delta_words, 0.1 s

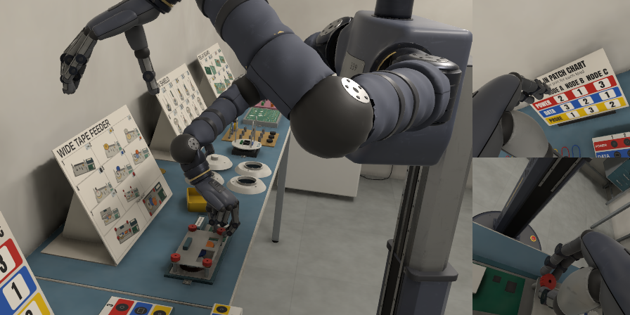R 10 648 1227, 0 100 -1, 92 0 -40, 13, tips 14 32 124, 24 59 125, 6 61 125, -10 43 56, -22 42 51. L -168 196 801, 0 100 0, 99 0 10, 96, tips 15 12 123, 21 -106 124, 4 -106 125, -13 -107 122, -28 -104 102. Base. Camera 699, 3 35 94, 100 -7 0

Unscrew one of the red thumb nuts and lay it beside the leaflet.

R left 1 up 2 near 2 ccw 28 close 13t502518494i498491497m500491496r500500500l500500500 L right 0 tipaway 0 B500500500
